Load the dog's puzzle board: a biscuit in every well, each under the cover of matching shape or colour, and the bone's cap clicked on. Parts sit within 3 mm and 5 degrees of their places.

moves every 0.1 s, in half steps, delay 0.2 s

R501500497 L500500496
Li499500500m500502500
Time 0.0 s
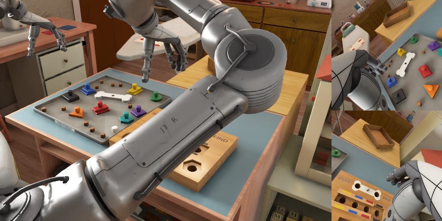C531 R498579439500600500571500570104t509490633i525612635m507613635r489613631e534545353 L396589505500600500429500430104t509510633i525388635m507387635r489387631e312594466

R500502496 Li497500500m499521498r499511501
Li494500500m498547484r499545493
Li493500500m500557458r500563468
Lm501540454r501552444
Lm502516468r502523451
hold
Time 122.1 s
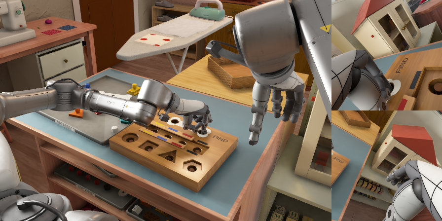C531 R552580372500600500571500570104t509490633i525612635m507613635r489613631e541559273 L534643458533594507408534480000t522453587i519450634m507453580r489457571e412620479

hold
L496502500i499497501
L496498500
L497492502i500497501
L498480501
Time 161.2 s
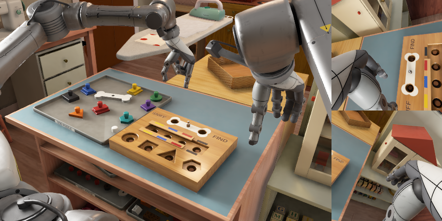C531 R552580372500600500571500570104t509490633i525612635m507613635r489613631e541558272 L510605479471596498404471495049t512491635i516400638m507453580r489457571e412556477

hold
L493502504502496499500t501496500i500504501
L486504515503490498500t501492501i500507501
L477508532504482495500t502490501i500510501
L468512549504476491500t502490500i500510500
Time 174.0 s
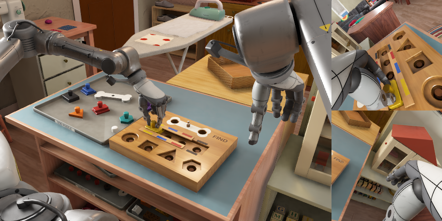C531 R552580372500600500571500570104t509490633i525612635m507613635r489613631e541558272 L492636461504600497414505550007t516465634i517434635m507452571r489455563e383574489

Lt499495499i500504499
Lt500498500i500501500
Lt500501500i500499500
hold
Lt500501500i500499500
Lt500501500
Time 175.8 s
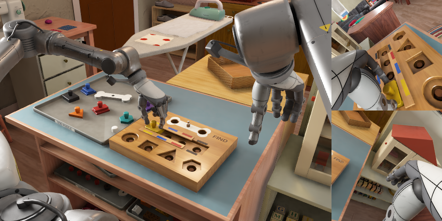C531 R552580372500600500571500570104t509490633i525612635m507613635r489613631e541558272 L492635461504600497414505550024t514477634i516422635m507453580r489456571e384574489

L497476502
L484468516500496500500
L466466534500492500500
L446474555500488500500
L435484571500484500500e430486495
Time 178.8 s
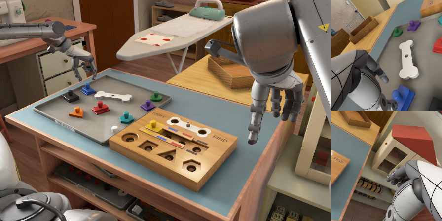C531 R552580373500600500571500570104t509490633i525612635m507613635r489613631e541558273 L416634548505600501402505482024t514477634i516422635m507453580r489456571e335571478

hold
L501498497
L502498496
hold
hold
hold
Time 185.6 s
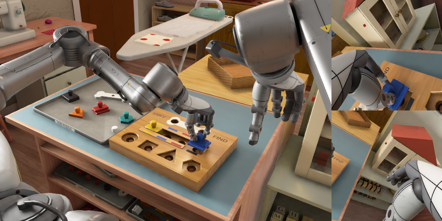C531 R552580372500600500571500570104t509490633i525612635m507613635r489613631e541558273 L528631436505600502408505462006t516465634i517434635m507452571r489454563e427575475

hold
hold
L493510500500498500500
L488518500500496500500
L490518499
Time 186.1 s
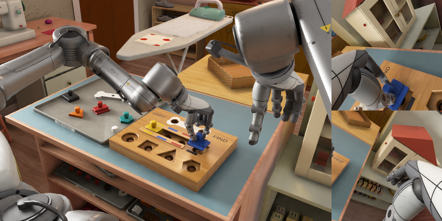C531 R552580372500600500571500570104t509490633i525612635m507613635r489613631e541558273 L528631436505600502408505461006t516466634i517434635m507452571r489454563e427575475

L495514499
L497514499t500493498
L498512501t500493498
L498508501t500493498
Lt500493498
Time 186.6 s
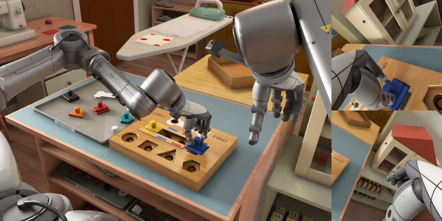C531 R552580372500600500571500570104t509490633i525612635m507613635r489613631e541558273 L527635436505600503409505460006t516466634i517434635m507452571r489454563e427578475

Lt500493498
Lt500493498
L496500500t500493498
L492500502t500493498
L488500507t500493498
L480500514t500493498
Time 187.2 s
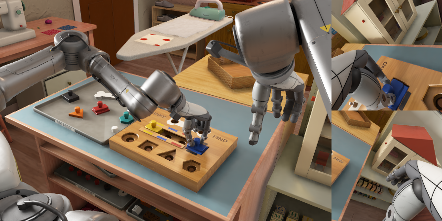C531 R552580372500600500571500570104t509490633i525612635m507613635r489613631e541558273 L527636436505600503409505460006t516465634i517434635m507452571r489454563e427579476

L472500519t500493498
L460500526t500493498
L449500535t500493498e446492527
L442502539t500493498e441490526
L440502540t500493498e438494525
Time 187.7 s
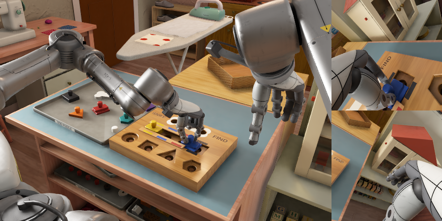C531 R552580372500600500571500570104t509490633i525612635m507613635r489613631e541558272 L520636441505600503409506460006t516465634i517434635m507452571r489454563e417578481

L442502539t500493498e437496523
L447500536t500493498e441492518
L461502525t500493498e458492511
L479500515t500493498
Lt500493498
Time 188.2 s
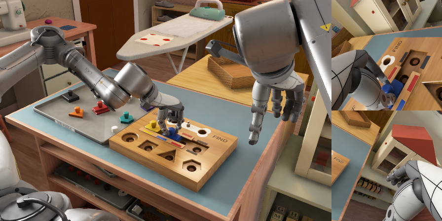C531 R552580372500600500571500570104t509490633i525612635m507613635r489613631e541558272 L506636451505600503409506460006t516465634i517434635m507452571r489454563e403578486

Lt500493498
Lt500493498
Lt500493498
Lt500495499i501505499
Lt500498500i500502500
Lt500501500i500499500
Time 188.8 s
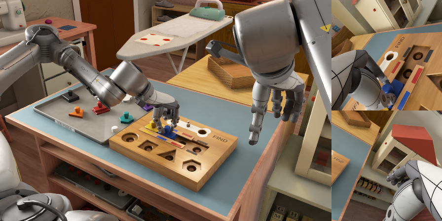C531 R552580372500600500571500570104t509490633i525612635m507613635r489613631e541559273 L504636453505600502409505460006t516466634i517434635m507452571r489454563e400577486

hold
Lt500501500
Lt500501500i500499500
Lt499503500i499497500
Lt499506500i499493500m500500502r500501502
Lt499509500i500491500m500499504r500502505
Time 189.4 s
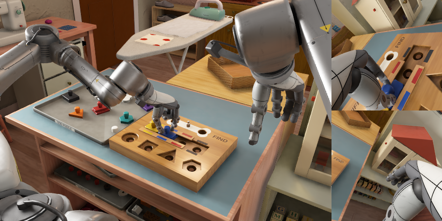C531 R552580372500600500571500570104t509490633i525612635m507613635r489613631e541559273 L504636453505600502409505460009t516467634i517432636m507452571r489454563e401577486

Li500493500m500499505r500501506
Lm500499504r500501505
Lt500501500r500500503
Lm500500502r500501502
Lm500500502
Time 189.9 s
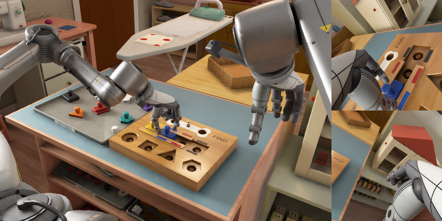C531 R552580372500600500571500570104t509490633i525612635m507613635r489613631e541559273 L504636453505600502409505460024t514477634i516422636m507451576r489456569e401577486

Lr500500501
Lm500501502
hold
L497496499
L497492499m500501501
L498484501
L495474503500498500500
L479466515500494500500
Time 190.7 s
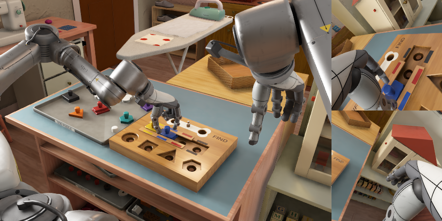C531 R552580372500600500571500570104t509490633i525612635m507613635r489613631e541559273 L504635453505600502409505460023t514477634i516422636m507453580r489456571e400576486

L458466532500492500500
L434474550500486500500
L419486564500482500500e413484510
L413496570500482500500e405484505
L413500570500482500500e405488500
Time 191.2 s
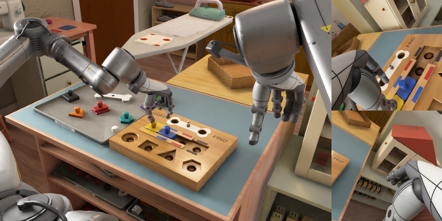C531 R552580372500600500571500570104t509490633i525612635m507613635r489613631e541559273 L496627459505600503411505454023t514477634i516422636m507453580r489456571e391571487

L413500570498480501500e405492496
L413500570498480501500e411494490
L415502569501482502500e413492486
L415502569501482502500e417492482
L413502570501480502500e417490477
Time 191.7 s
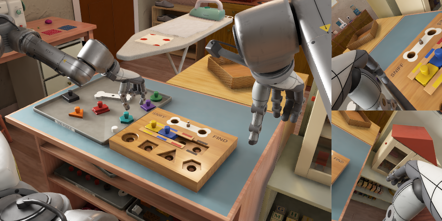C531 R552580372500600500571500570104t509490633i525612635m507613635r489613631e541558272 L473626478505600503421505439023t514477634i516422636m507453580r489456571e364569487

L413504570500480500500e421490472
L415508569500480500500
L418512565501482502500
L430522555501482502500
L448530542500482500500
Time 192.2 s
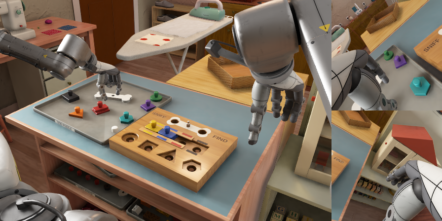C531 R552580372500600500571500570104t509490633i525612635m507613635r489613631e541559273 L450627497504600503433505426023t514477634i516422636m507453580r489456571e341567480

L468532524500484500500
L484526509503488501500
L497514502
L499506498
L499502498500500500500
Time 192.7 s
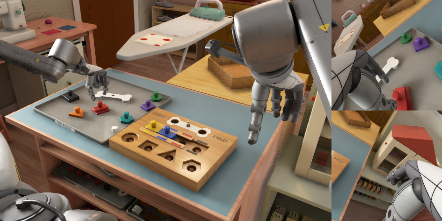C531 R552580373500600500571500570104t509490633i525612635m507613635r489613631e541559273 L438633507503600504445505417023t514477634i516422636m507453580r489456571e333569477

hold
hold
hold
L501500497
hold
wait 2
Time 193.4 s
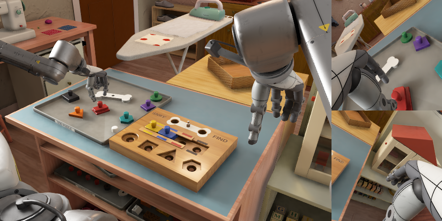C531 R552580372500600500571500570104t509490633i525612635m507613635r489613631e541559273 L438634507503600505445505417023t514477634i516422636m507453580r489456571e334569477

L499518498t501496500i500505500
L497536499t501495500i500506500
L497540499t501495500i500507500
L499534498t501496500
L499524498t500498500i500504499
L499514498t501494499i501508498m500500498r500500498
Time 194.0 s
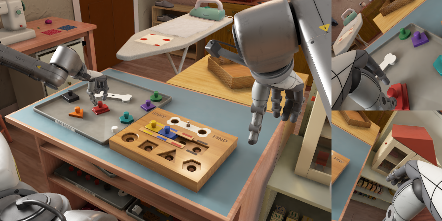C531 R552580373500600500571500570104t509490633i525612635m507613635r489613631e541559273 L438639507503600505445505417016t515472634i516428636m507453580r489456571e334571478

L499506498t500498500i499500500m500499500r499500500
Lt500498500i500502500
Lt500501501i499497501m500500501r500500501
Li500498500
Lt500501500i500501500
Li501505500
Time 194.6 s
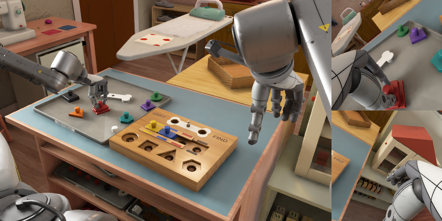C531 R552580372500600500571500570104t509490633i525612635m507613635r489613631e541559273 L438643507503600505445505417009t516468634i516432636m507453580r489456571e335573479

hold
Li500505500
Lt500497500i500503499
Lt501493499i501506498m500500497r500500497
Lt501492498
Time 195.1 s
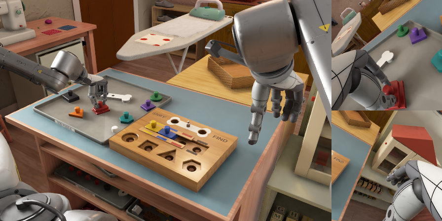C531 R552580372500600500571500570104t509490633i525612635m507613635r489613631e541559273 L438643507503600505445505417009t515469634i517435636m507453580r489456571e335573479

Lt501493498i501507498m500500496r500500497
L497500499t501493498m500500497r500500497
L497494499t501493499m500500497r500500497
L500484500t500494499i500505498m500500497r500500497
L501466497500502500500t500495499i500504499m500500497r500499498
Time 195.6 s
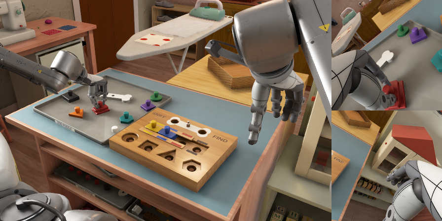C531 R552580372500600500571500570104t509490633i525612635m507613635r489613631e541559273 L438642507503600504445505417007t516467634i517435636m507453575r489456567e335573479

L504446495500508500500m500500499e495472491
L518430483500516500500r500499500e500466493
L536424470500524500500t500495499
L556438453500530500500
L572460441500532500500
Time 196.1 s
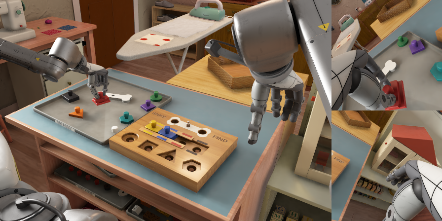C531 R552580372500600500571500570104t509490633i525612635m507613635r489613631e541558273 L441629505503600504438505421007t516467634i517435636m507453573r489455564e334568477

L581480436500530500500
L583492432500530500500
L582498431499530498500e577500524
L582500431499530498500e578498522
L583500432499530498500e583500518
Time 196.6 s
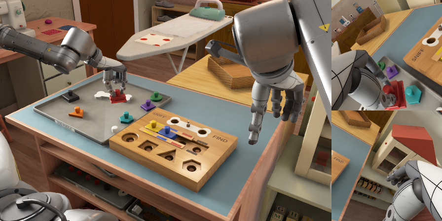C531 R552580373500600500571500570104t509490633i525612635m507613635r489613631e541558273 L461621489504600503419505442007t516467634i517435636m507453573r489455565e347566482

L583500432499530498500e584500516
L581502433499530498500
L581500433500530500500
L581500433500530500500t500495498i501506498
L581500433499530498500t500495499
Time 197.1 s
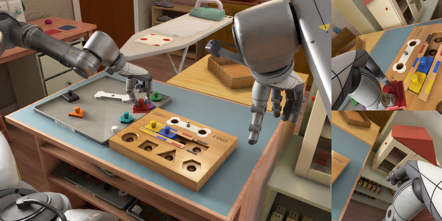C531 R552580372500600500571500570104t509490633i525612635m507613635r489613631e541558273 L484621471504600502406505467007t516467634i517435636m507453573r489455565e369566487

L583500432499530498500t500495499e591502493
L581500433501530497500t500493499e592500487
L581502433501530497500t500492498i501506498m500500499r500500499e592502483
L581502433499530498500t500492498m500500498e593504477
L580508434499530498500t500493498e589504473
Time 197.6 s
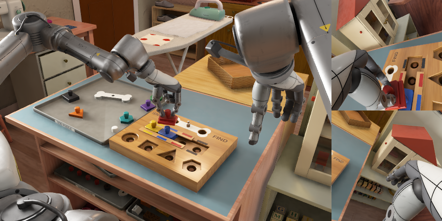C531 R552580372500600500571500570104t509490633i525612635m507613635r489613631e541558273 L507621452504600501400504495007t516467634i517435635m507453573r489455565e394567486

L576514436499530498500t500493498r500499499
L559528451501528497500t500493498
L539538468501524497500t500493498
L518538487499514498500t500493498
L503530498499506498500t500493498
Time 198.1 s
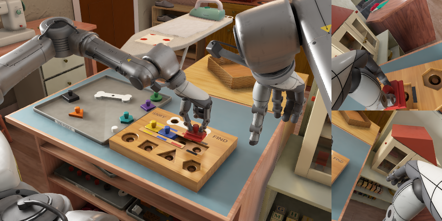C531 R552580372500600500571500570104t509490633i525612635m507613635r489613631e541558272 L527626437504600499403504522007t516467634i517435635m507453571r489454563e417569479

L496516500t500494499i501506499
Lt500496499i501504499m500500501r500501501
Lt500496499
Lt500495499m500500502r500501502
Lt500495499
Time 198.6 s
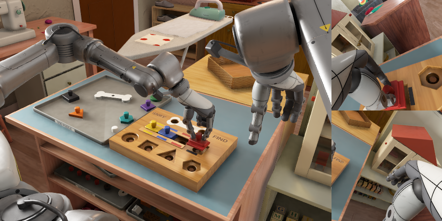C531 R552580372500600500571500570104t509490633i525612635m507613635r489613631e541558272 L528630436505600499404505527007t516467634i517435636m507453571r489455563e420574478

hold
L497502502
L495502503
hold
hold
hold
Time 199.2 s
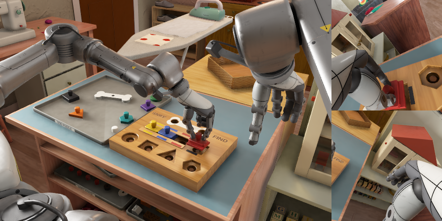C531 R552580372500600500571500570104t509490633i525612635m507613635r489613631e541558272 L528631436505600499404505527007t516467634i518435635m507453573r489455565e420574479

L495508499
L493518500
L493520500
L496516500
L497514499
L497512499
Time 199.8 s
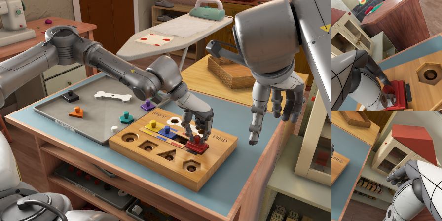C531 R552580372500600500571500570104t509490633i525612635m507613635r489613631e541558272 L527634436505600499404505527007t516467634i518435635m507453573r489455565e420576479

hold
L497502499
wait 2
L493500504
L488500507
L479500512
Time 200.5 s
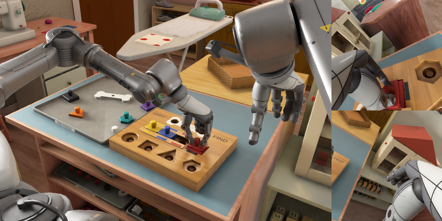C531 R552580372500600500571500570104t509490633i525612635m507613635r489613631e541558272 L527636436505600499404505527007t516467634i518435635m507453573r489455565e420577479

L471500517e474490511
L458502527e462492515
L450502534e453494519
L460502526e461494513
L477500516
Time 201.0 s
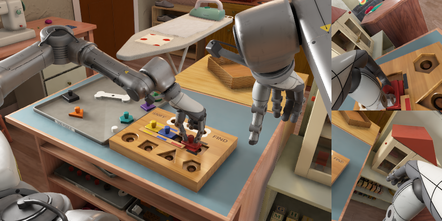C531 R552580372500600500571500570104t509490633i525612635m507613635r489613631e541558272 L521635440505600499404505527007t516467634i518435635m507453573r489455565e413576482

hold
hold
hold
hold
Lt501496499i500503499
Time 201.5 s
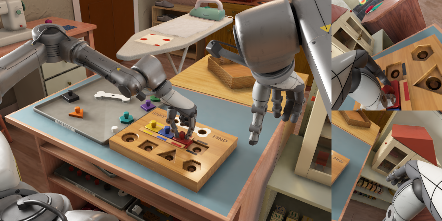C531 R552580372500600500571500570104t509490633i525612635m507613635r489613631e541558272 L516636444505600499404505527007t516467634i518435635m507453573r489455565e407576484

Lt500499500i500501500
Lt500501500i500499500
hold
Lt500501500i500499500
Lt500501500i500499500
Lt500503500i500497500
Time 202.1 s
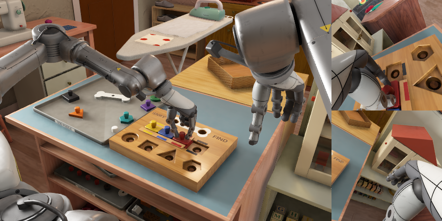C531 R552580372500600500571500570104t509490633i525612635m507613635r489613631e541558272 L516636444505600499404505527010t515468634i517433636m507453573r489455565e407576484

Lt499506500i499492500m500500502r500500502
Lt499509500i499490500r500501504
Lt499506500i499492500m499500502r500501505
Lt500502500m499500502
Lm500500505r500500502
Lm500501504r500500501
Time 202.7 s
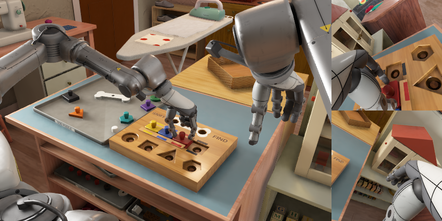C531 R552580372500600500571500570104t509490633i525612635m507613635r489613631e541558272 L516636444505600499404505527023t514477634i517423636m507453575r489456569e407576484

Lm500500502
Lm500500501
hold
L497500499
L497496499
L497492499
L496484500
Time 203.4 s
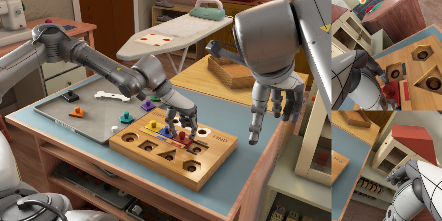C531 R552580372500600500571500570104t509490633i525612635m507613635r489613631e541558272 L516635444505600499404505527023t514476634i516422636m507453580r489456571e407576484

L492474502
L478468513500498500500
L459466529
L435474548500496500500
L417486560500494500500e411482515
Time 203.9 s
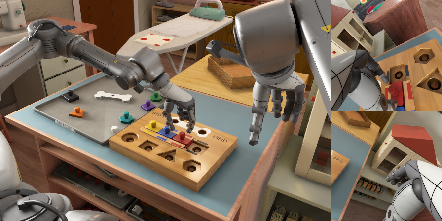C531 R552580372500600500571500570104t509490633i525612635m507613635r489613631e541558272 L513629446505600499404505526023t514476634i516422636m507453580r489456571e405572484

L411494566500494500500e402482511
L411498566500494500500
L411502566498494501500
L411502566498494501500
L411502566501492502500
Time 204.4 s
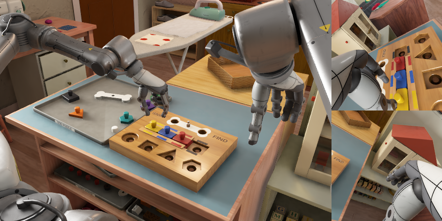C531 R552580372500600500571500570104t509490633i525612635m507613635r489613631e541558272 L491626463506600499402506521023t514476634i516422636m507453580r489456571e381568488

L410504565501492502500e415488485
L413502565500494500500e419486481
L413502565498494501500
L413502565499494503500
L413502565501494502500
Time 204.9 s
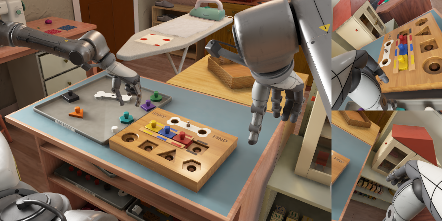C531 R552580372500600500571500570104t509490633i525612635m507613635r489613631e541558272 L468626481506600499401506515023t514476634i516422636m507453580r489456571e355567485

L411500566501494502500
L410500564501494502500
L412502563501494502500
L415502564498494501500
L413502565498492501500
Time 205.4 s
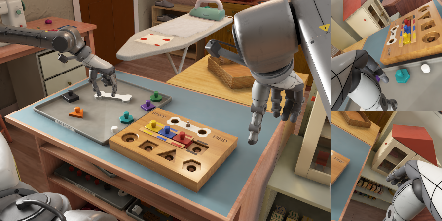C531 R552580372500600500571500570104t509490633i525612635m507613635r489613631e541559273 L444626499506600500401506509023t514476634i516422636m507453580r489456571e335566477

L413502565501492502500
L413500565501494502500
L415502564500494500500
L413508565501494502500
L415514561501494502500
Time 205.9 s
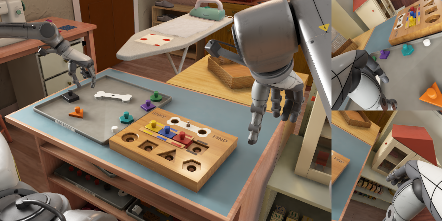C531 R552580372500600500571500570104t509490633i525612635m507613635r489613631e541559273 L421626517506600500400506503023t514476634i516422636m507453580r489456571e324565470

L430522551501494502500
L446528539501494502500
L468530524501494502500e504498502
L484526509
L497512499500498500500
